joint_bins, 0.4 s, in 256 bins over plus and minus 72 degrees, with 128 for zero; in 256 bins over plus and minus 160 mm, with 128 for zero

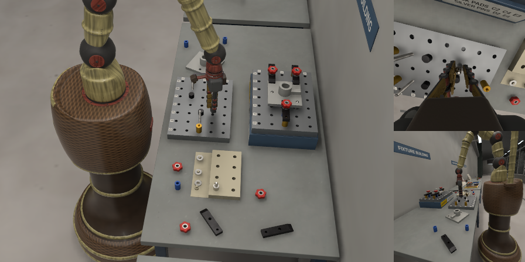R joints -9 10 40 108 0 21 -6, 453 72 79, 0 0 -100, 25 -97 0, 20. Torso joints 269. Base. Camera 494 -1280 1427, -5 67 -74, 100 8 0

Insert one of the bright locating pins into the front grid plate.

128 128 128 128 128 128 128 22 128 128 128 128
